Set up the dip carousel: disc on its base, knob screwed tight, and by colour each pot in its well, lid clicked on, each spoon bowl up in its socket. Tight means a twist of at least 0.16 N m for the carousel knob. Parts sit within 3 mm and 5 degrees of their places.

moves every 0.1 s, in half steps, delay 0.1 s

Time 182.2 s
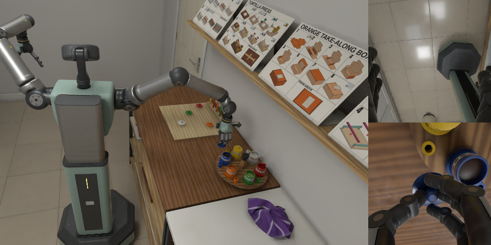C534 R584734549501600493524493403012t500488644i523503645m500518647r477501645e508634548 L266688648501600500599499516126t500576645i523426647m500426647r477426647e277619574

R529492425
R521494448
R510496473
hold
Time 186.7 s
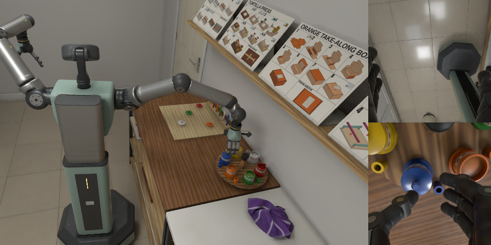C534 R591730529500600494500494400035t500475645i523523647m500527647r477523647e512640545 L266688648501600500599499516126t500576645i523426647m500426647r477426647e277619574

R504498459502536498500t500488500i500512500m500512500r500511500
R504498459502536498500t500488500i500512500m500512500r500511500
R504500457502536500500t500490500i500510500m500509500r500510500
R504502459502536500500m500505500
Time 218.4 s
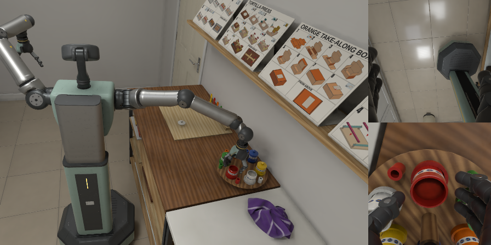C534 R597743508498600501425498566066t500457645i523541647m500542647r477541647e519659539 L266688648500600500599499516126t500576645i523426647m500426647r477426647e277619574

R498524498t500505500i500495500m500495500r500495500
R498514496
R498506498t500505500i500495500m500495500r500495500
Rt500505500i500495500m500495500r500495500
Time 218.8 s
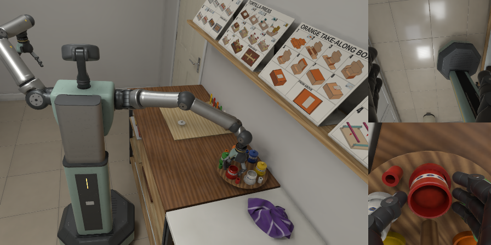C534 R597747508498600501425498566059t500461645i523537647m500537647r477537647e520661538 L266687648500600500599500516126t500576645i523426647m500426647r477426647e277619574

Rt500505500i500495500m500495500r500495500
Rt500505500i500495500m500495500r500495500
Rt500501500i500495500m500494500r500495500
Ri500494500m500499500r500495500
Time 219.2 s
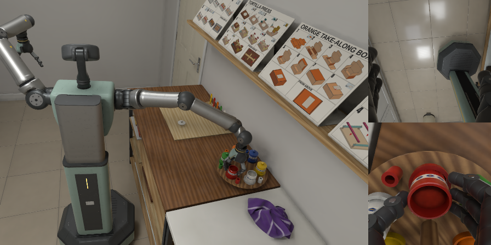C534 R597747508498600501425498566050t500465645i523531647m500533647r477532647e520661538 L266688648500600500599499516126t500576645i523426647m500426647r477426647e277619574

Ri500494500r500495500
Ri500494500r500495500
Ri500494500r500495500
Ri500494500r500495500
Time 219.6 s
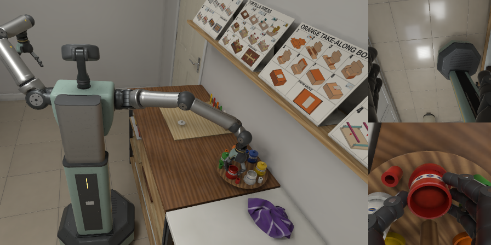C534 R597747508498600501425498566051t500464645i523525647m500533647r477526647e520661538 L266688648500600500599500516126t500576645i523426647m500426647r477426647e277619574

Ri500499500r500495500
Rr500498500
R498498498500498498500t500507498i500495498m500496499r500498499
R494498503500484498500t500515497i500491497m500492498r500494498
R491498507502470500500t500523494i500487497m500488498r500490497
R489498511502464500500t500523494i500488497m500488498r500489497
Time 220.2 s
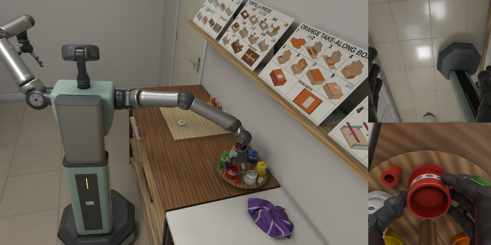C534 R596747508499600501422498562049t500465645i523523647m500532647r477523647e519660538 L266687648500600500599500516126t500576645i523426647m500426647r477426647e277619574

R487498513500462500500i500488497
R485498515500460500500
R486498517502460500500r500491497
R488498517502460500500
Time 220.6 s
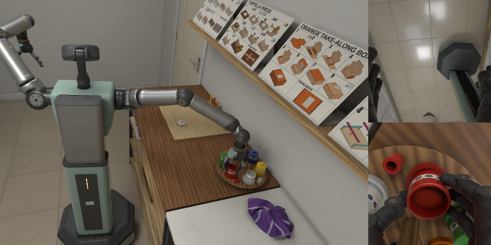C534 R595747510499600500407499538047t500465645i523521647m500531647r477521646e517655538 L266687648500600500599500516126t500576645i523426647m500426647r477426647e277619574

R488498517502462500500
R488500519502460502500
R488500521502460502500
R490500521502460500500
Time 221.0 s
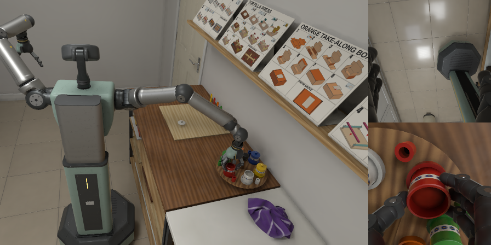C534 R593747513499600500400499510047t500466645i523521647m500531647r477521646e516651539 L266687648500600500599500516126t500576645i523426647m500426647r477426647e277619574

R490500521504460500500
R490500523504460502500
R492500523502460502500
R492500523502460500500
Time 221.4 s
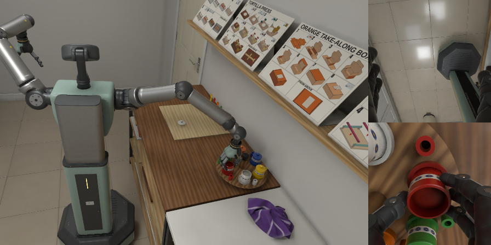C534 R591747516499600500402499481047t500466645i523521647m500531647r477521646e515648542 L266687648500600500599500516126t500576645i523426647m500426647r477426647e277619574

R494500523504460500500
R494500525504460500500
R496500522502460500500
R496500522502460500500
